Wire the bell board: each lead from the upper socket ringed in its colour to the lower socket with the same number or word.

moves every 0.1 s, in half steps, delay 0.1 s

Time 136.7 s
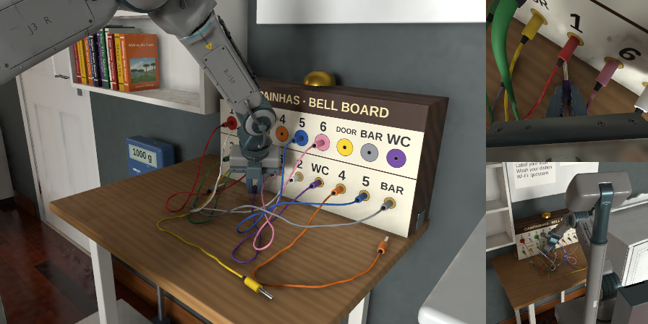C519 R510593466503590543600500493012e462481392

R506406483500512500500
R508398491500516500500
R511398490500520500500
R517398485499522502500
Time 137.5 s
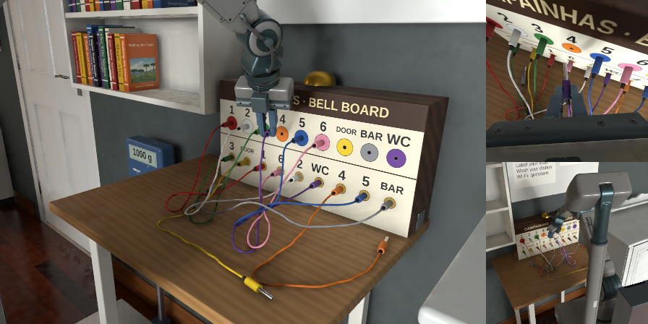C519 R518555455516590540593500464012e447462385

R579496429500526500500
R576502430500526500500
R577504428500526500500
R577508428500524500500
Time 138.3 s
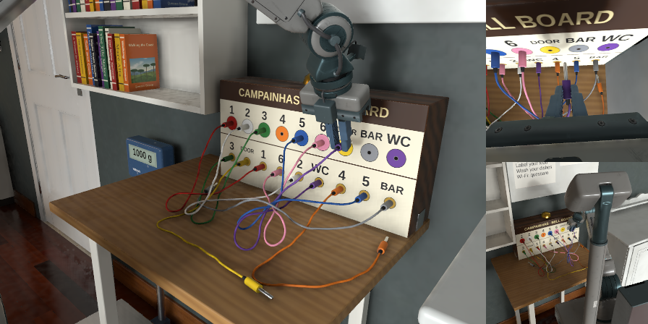C519 R550556426528590534577500436012e459468378

R567524458
R549522486
R531516508
R513510513
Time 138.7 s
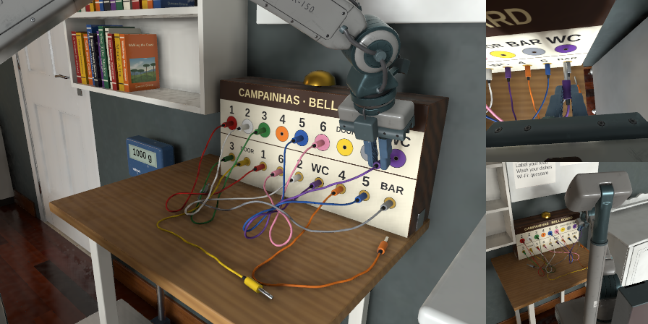C519 R564561416529590532575500433012e468477375

hold
hold
hold
R504498505
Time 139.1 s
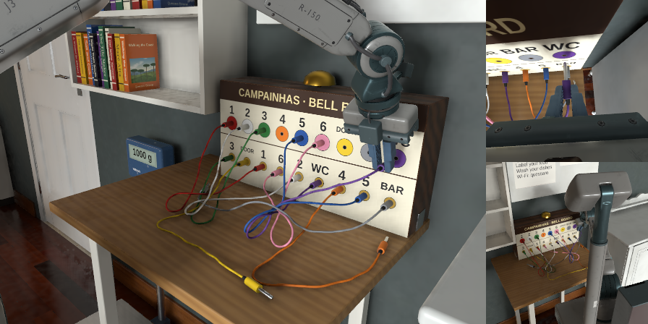C519 R566562418529590532575500433012e470480376

R509498508
R511498512
R514498516
R516500520
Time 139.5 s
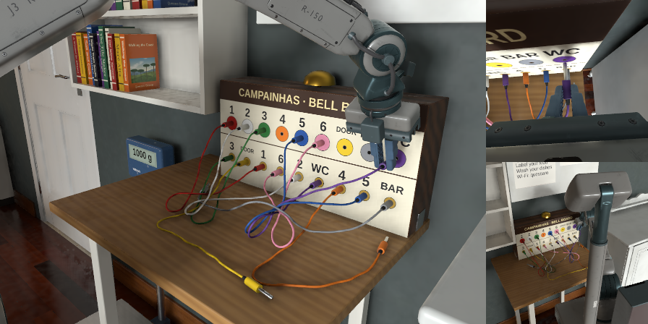C519 R568562420529590532575500433012e471483378

R519500519
R518500521
R522500526
R523500527
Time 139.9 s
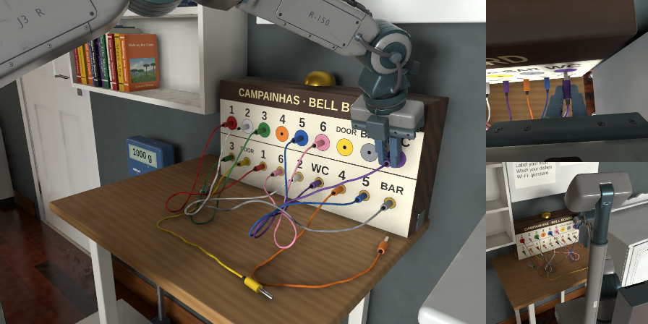C519 R571562423528590532575500433012e473487379

R527502529
R521502523
hold
R506500509
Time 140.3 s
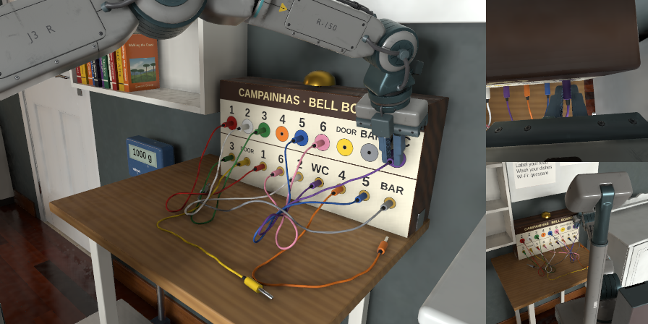C519 R573562426527591531575500434012e476494381

R500500500
R498500499
R498500499
hold
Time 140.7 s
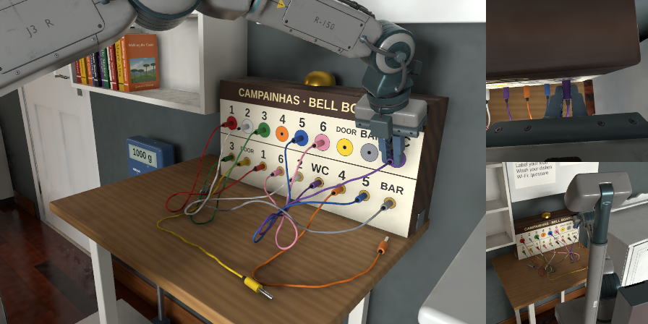C519 R573562426529590532575499433012e475490380

hold
R497500501502500501512
hold
hold
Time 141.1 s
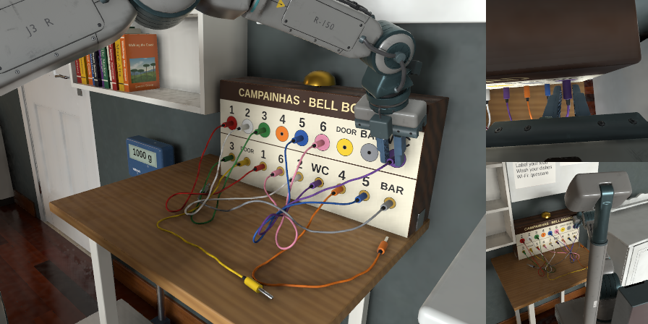C519 R572562426529590532574500433024e474490380

R501500498
R500492496
R495480490
R486478477500498500500
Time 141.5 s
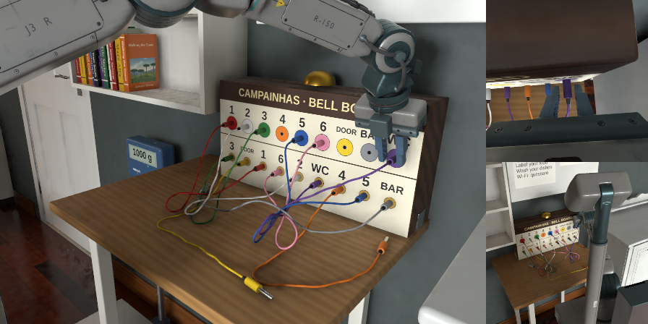C519 R572560425529590532574500433024e474488379

R477490459500496500500e481456485
R474518448500492500500
R478550445501484498500
R482570446500480500500
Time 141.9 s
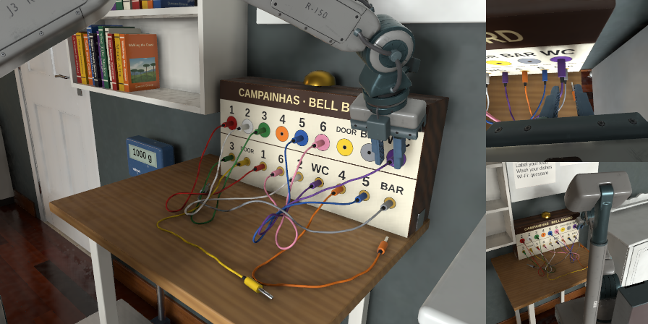C519 R567562416528590534578500437024e471482376

R485570450500480500500
R487556461500484500500
R489538472500492500500
R494522484500496500500
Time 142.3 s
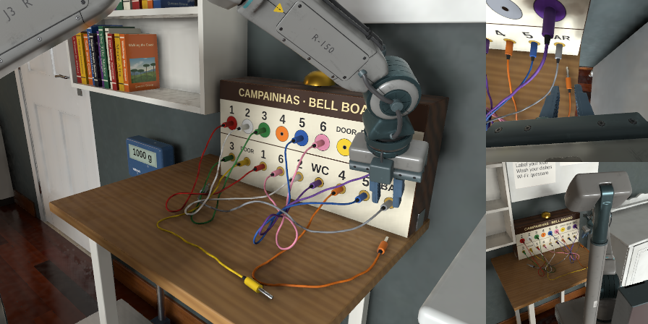C519 R564576406523590537585500448024e476482366

R497508493
hold
hold
hold
R502514504
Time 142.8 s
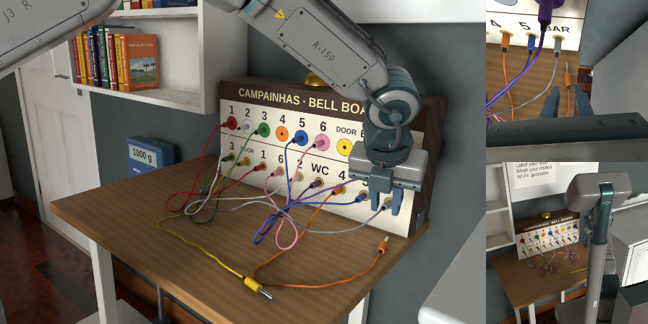C519 R564577405523590538586500449024e476483366

R505534508
R507556512
R509570515
R509574515
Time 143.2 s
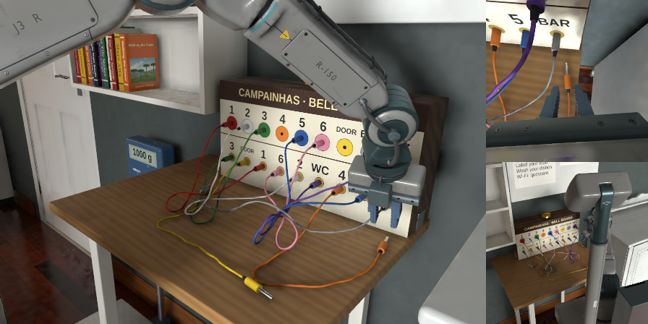C519 R565586407523590537586500449024e478487367

R507566514
R505550510
R501534506
R501516503
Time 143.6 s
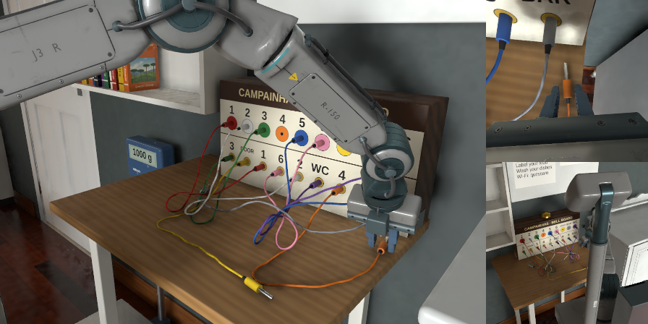C519 R567599410523590537586500449024e483499369

hold
hold
R500500500500500500476
hold
hold
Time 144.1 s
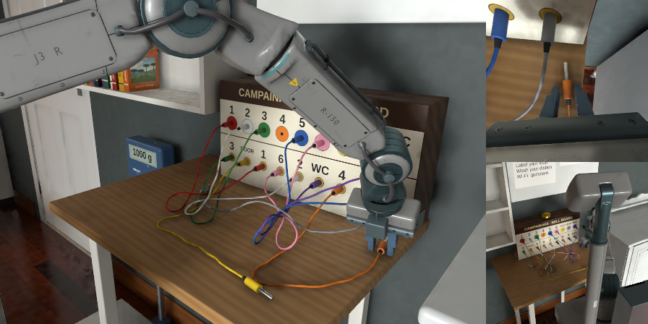C519 R567600410523590537586500449012e483499368

hold
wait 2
R501482498
R499460497
R498432496500502500500
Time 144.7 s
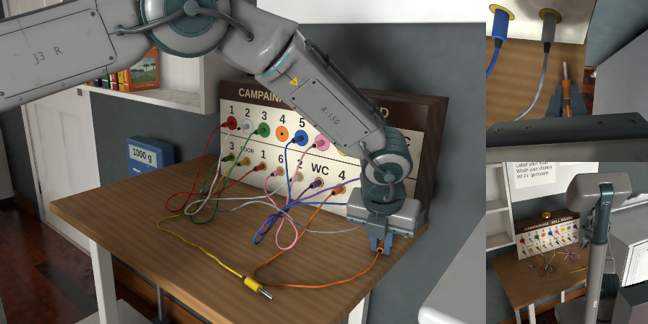C519 R567599410523590538586500449012e483498368

R497412498
R497398498500502500500
R498392499500504500500e467444507
R501390498499504502500
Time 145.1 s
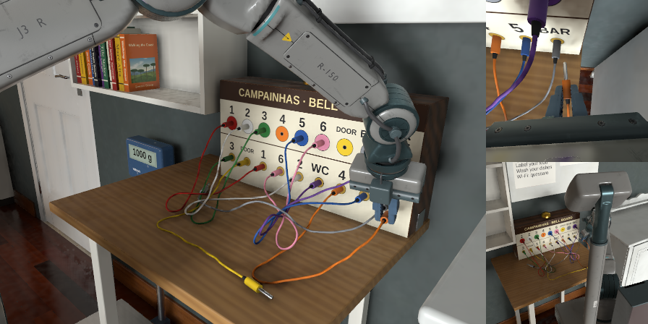C519 R566578409524590537585500447012e476484368

R498394503499504502500
R479410522500506500500
R457432541500506500500
R434464562500506500500
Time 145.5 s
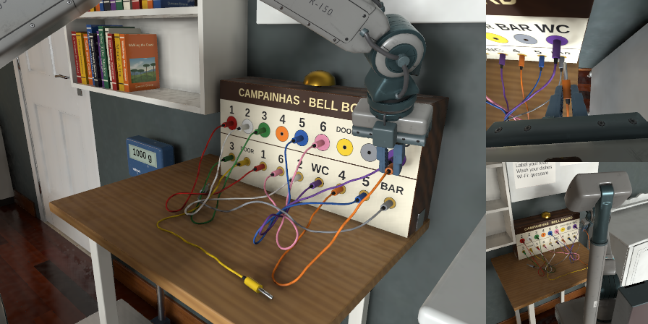C519 R564558411525590536583500444012e470476370

R423490572500506500500
R420500572500506500500
R420500572500506500500
R421500575499506502500
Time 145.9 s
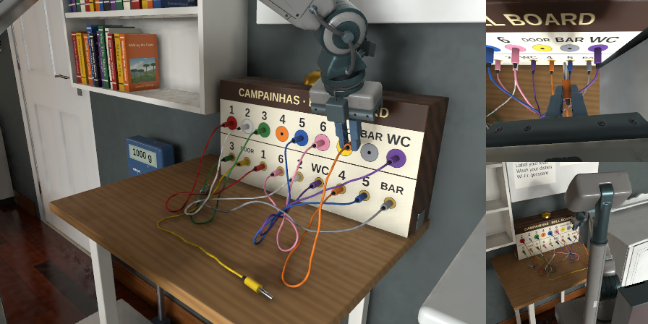C519 R546554427527590535580500440012e455465378

R421500575499506502500
R419500574500506500500e440482545
R419498574500506500500e440486545
R418498576500506500500
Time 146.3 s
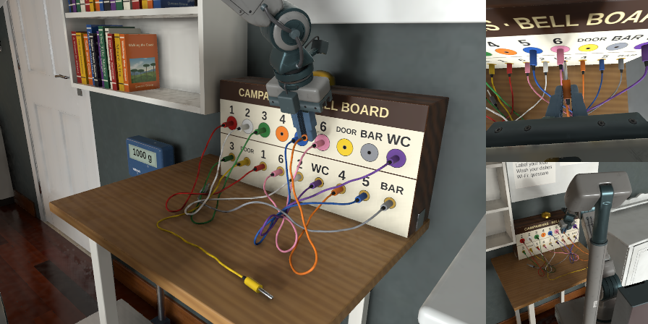C519 R529554443528590534577500436012e443461388

R423504572500504500500
R439524565500502500500
R459540560500502500500
R488538545
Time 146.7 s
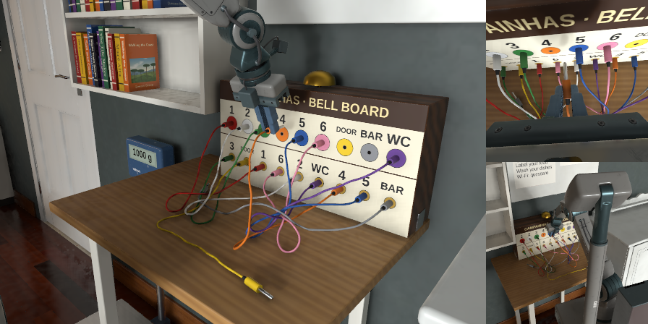C519 R515556457529590533575500434012e436461394

R509524530
R513510513
hold
hold
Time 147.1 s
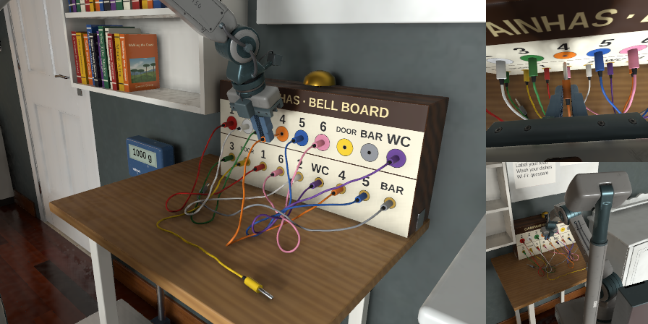C519 R515562464529590533575500433012e437466399

hold
R505500503
R509502508
R511502512500502500500
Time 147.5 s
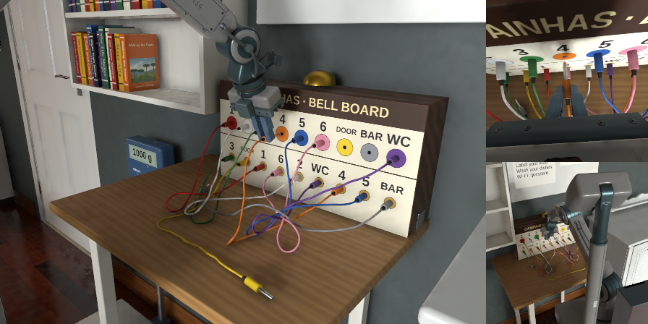C519 R515562465529590533575500433012e437467400

R512500515
R514498519
R519500519
R519500522
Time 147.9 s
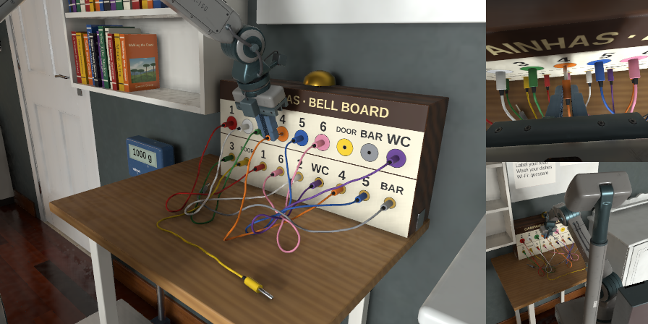C519 R518562468529590532574500433012e439471403

R522498526
R523500527
R527500532
R523500524
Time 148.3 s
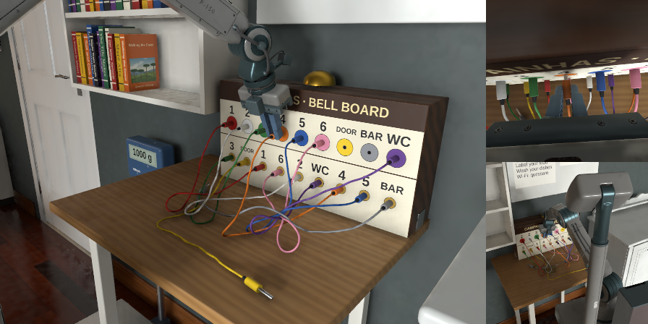C519 R522562472528591531574500433012e442475405

R514500516
R508500510
R501500503
R500500500
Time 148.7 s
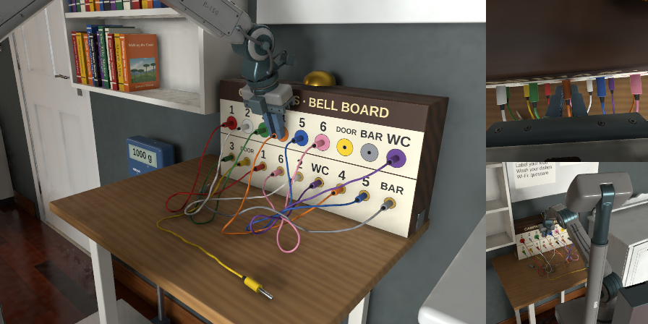C519 R522562472528591531574500433012e442475405

R500500500
hold
hold
R500500500503500499512
